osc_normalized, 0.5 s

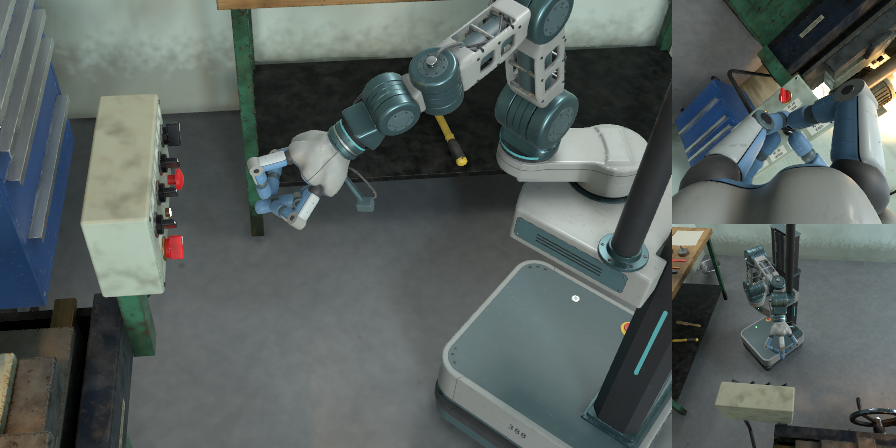R 385 617 157, 45 62 -64, 37 52 77, 0, tips 0 4 156, 19 0 130, 0 21 129, -19 0 130. Camera -293 1273 1129, 43 -53 -73, -77 -64 1

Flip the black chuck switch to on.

[0.043, 0.169, -0.001, 0.000, 0.000, -0.042, 0.97, 0.000, -0.020, 0.015, 0.001, 0.000, -0.008, 0.000, -0.002, -0.006, -0.001, 0.000, -0.008]
